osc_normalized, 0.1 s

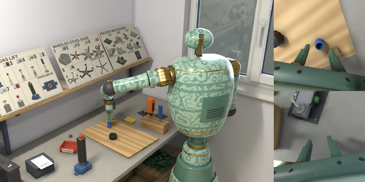R 365 -62 94, 35 36 -86, 71 -71 0, 40. L 407 468 83, 1 1 -100, 96 -27 1, 52. Base. Camera -1556 1062 1164, 85 -35 -39, -38 -93 0

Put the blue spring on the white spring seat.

[0.000, 0.000, 0.000, 0.000, 0.000, 0.000, 0.27, 0.000, 0.000, 0.000, 0.000, 0.000, 0.000, 0.06, 0.000, 0.000, 0.000]
